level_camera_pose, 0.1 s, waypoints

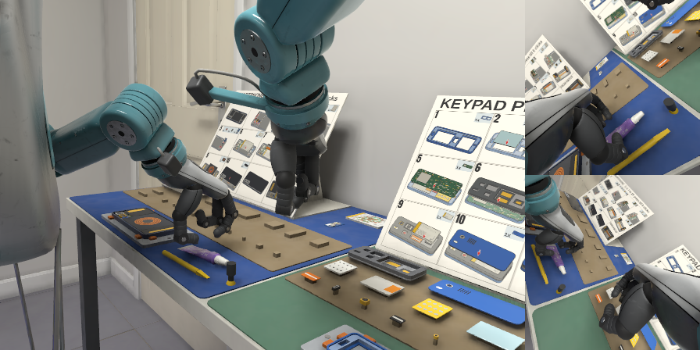R 43 141 488, 0 100 0, 38 0 93, 7, tips 17 31 106, 18 63 108, 6 43 74. L -80 228 616, 1 100 1, -71 1 -70, 17, tips 17 -24 107, 17 -70 108, 6 -44 74. Base. Camera 252, 1 19 98, 100 -4 0
R511535372500600500538500593007t500500500i500500500m500500500 L480557404501600501429501430017t500500500i500500500m500500500 B500500500

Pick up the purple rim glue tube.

R511535372500600500537500593007 L479563406501600501428502431017
